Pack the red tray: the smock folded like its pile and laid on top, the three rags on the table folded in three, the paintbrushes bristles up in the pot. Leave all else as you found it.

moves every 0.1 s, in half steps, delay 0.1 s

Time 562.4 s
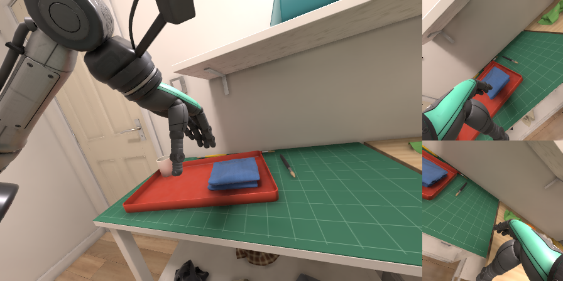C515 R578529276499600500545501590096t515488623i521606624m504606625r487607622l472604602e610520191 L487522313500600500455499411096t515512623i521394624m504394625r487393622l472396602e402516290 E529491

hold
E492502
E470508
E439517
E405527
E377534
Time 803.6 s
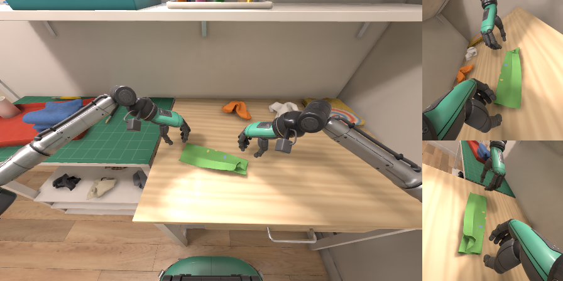C547 R533596326500600500424500565033t515523624i521571625m504571625r487572622l472573609e612566255 L468596338500600500406500466033t515477625i521430625m504429626r487429621l473427609e394561268 E500536

R489502489500530500500
R487502487500536500500
R487502489500534500500
R487502489500534500500
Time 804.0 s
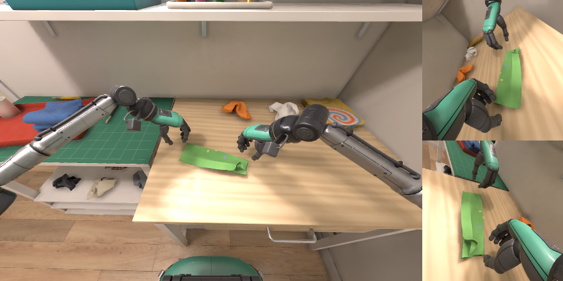C547 R531596323500600500440500580033t515523624i521571625m504571625r487572622l472573609e611568255 L468596338500600500406500466033t515477625i521430625m504429626r487429621l473427609e394561268 E500536

R487504487500534500500r500499500l500499500
R485502487500534500500m500499500
R487500489500536500500
R488502491500536500500e481514513
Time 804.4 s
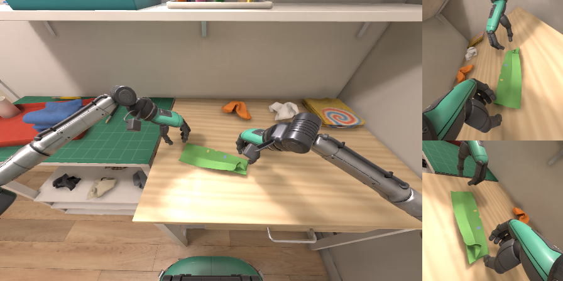C547 R528597321500600500463500593033t515523624i521571625m504570625r487571622l472572609e608572256 L468596338500600500406500466033t515477625i521430625m504429626r487429621l473427609e394561268 E500536

R488504491500534500500e481514513
R490508493500526500500t501504500i500498500m500499500e481516511
R490514493500518500500t500501500i500499500m501500500
R492520496
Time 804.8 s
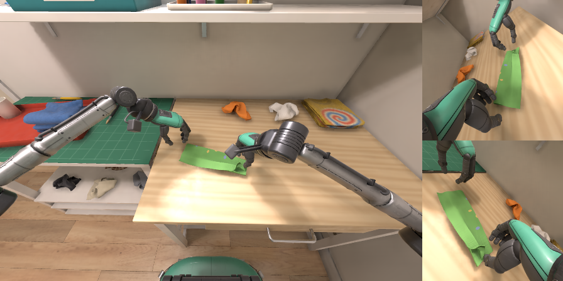C547 R526599319500600500482500598029t515525624i521569625m504569625r487571622l472572609e604575258 L468596338500600500406500466033t515477625i521430625m504429626r487429621l473427609e394561268 E500536

R494524498
R496526498
R498526498
R498516500
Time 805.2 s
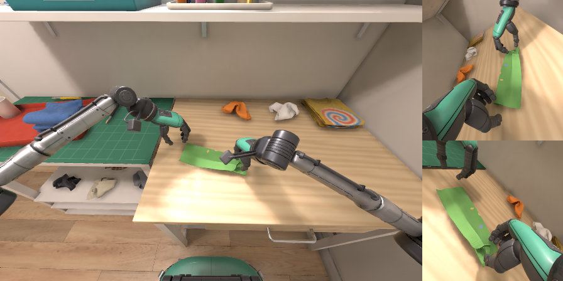C547 R525604319500600500483500599031t515524624i521569625m505570625r487571622l472572609e603577257 L468596338500600500406500466033t515477625i521430625m504429626r487429621l473427609e394561268 E500536

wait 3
R500500498
Rt500502500i500498500m499497500r500496500l500497500
Rt500504500i500495500m499495500r500494500l500495500
Rm500495500r500494500l500495500
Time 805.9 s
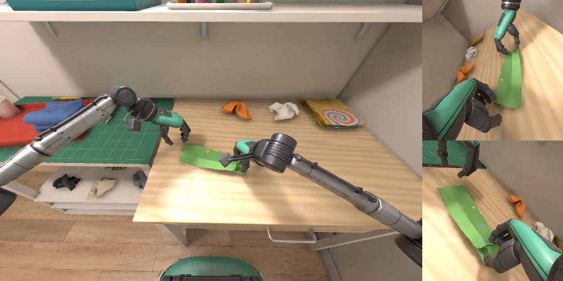C547 R525605319500600500483500599030t515524624i521569625m504569625r487570622l472572609e603577256 L468596338500600500406500466033t515477625i521430625m504429626r487429621l473427609e394561268 E500536

Rt500504500i500495500m500495500r500494500l500495500
Rt500503500i500495500m500495500r500494500l500495500
Rt500503500i500495500m500495500r500494500l500495500
Rt500503500i500495500m500495500r500494500l500495500
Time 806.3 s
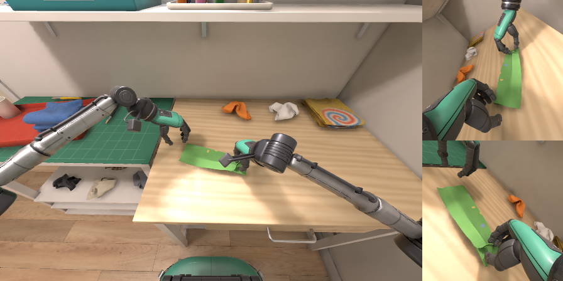C547 R525605319500600500483500599017t515529624i521562625m504562625r487561622l472564609e603577256 L468596338500600500406500466033t515477625i521430625m504429626r487429621l473427609e394561268 E500536

Rt500504500i500495500m500495500r500494500l500495500
Rt500504500i500495500m500495500r500494500l500495500
Rt500504500i500495500m500495500r500494500l500495500
Rt500504500i500495500m500495500r500494499l501495500
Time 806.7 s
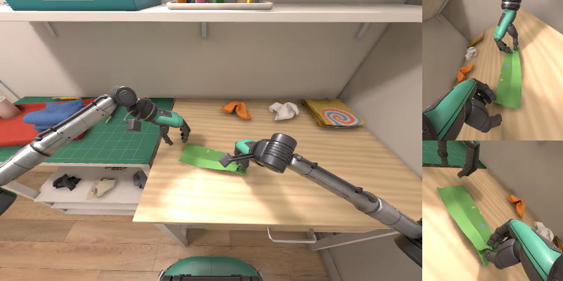C547 R525605319500600500483500599008t515533624i521556626m504556625r487554622l472559609e603577256 L468596338500600500406500466033t515477625i521430625m504429626r487429621l473427609e394561268 E500536

Rt500504500i500494500m500494500r500495499l501495500
Rt500504500i500494499m500494500l500495500
Rt500505500i500495499m500495500l500495500
Rt500505500i500496499
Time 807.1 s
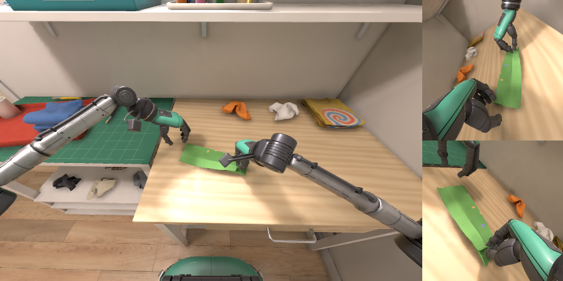C547 R525605319500600500483500599000t515537625i521550626m504549626r487548621l472552609e603577256 L468596338500600500406500466033t515477625i521430625m504429626r487429621l473427609e394561268 E500536

Rt500506500
Rt500508499
Rt500508499
Rt500509497i499495498m500498498
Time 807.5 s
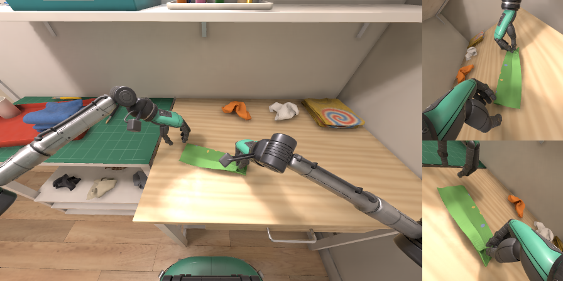C547 R525605319500600500483500599000t515540626i522551626m504547626r487547621l472549609e603577256 L468596338500600500406500466033t515477625i521430625m504429626r487429621l473427609e394561268 E500536

Rt502520492i498488496m501495497
Rt504530485i498482492m501492495
Rt504532483i498480491m501491495
hold
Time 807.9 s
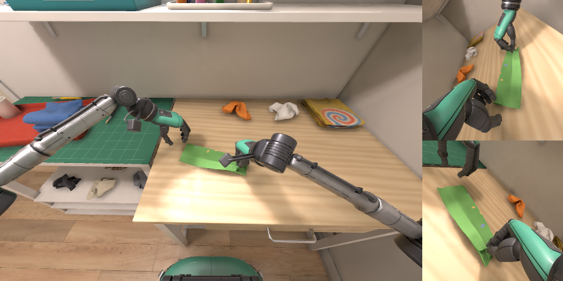C547 R525605319500600500483500599000t514543624i520550626m503546625r487547621l472549609e603577256 L468596338500600500406500466033t515477625i521430625m504429626r487429621l473427609e394561268 E500536

hold
hold
R500498500
hold
hold
R500498500
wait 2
R501498490504502500500
R503498478506502500500
